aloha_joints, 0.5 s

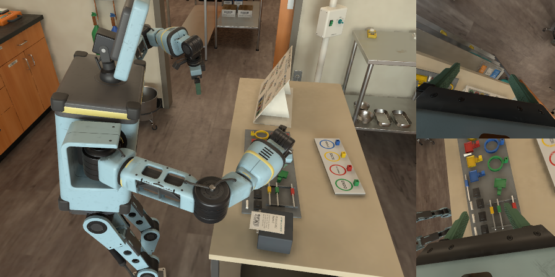R joints 94 32 -80 78 100 -69 144, 570 -101 166, 8 50 -86, 98 -19 -2, 80. L joints 138 79 -113 130 91 -102 52, 336 401 245, 8 22 -97, -6 97 21, 110. Torso joints 498. Base. Camera 255 -1007 992, 7 79 -60, 99 -10 -1
[2.409, 1.375, -1.972, 2.271, 1.588, -1.774, 0.902, 1.00, 1.632, 0.559, -1.394, 1.366, 1.745, -1.203, 2.507, 0.73, 0.498, 0.000, 0.000, 0.000]

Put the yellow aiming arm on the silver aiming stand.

[2.409, 1.375, -1.972, 2.271, 1.588, -1.774, 0.902, 1.00, 1.487, 0.528, -1.458, 1.285, 1.700, -1.049, 2.404, 0.34, 0.498, 0.000, 0.000, 0.000]
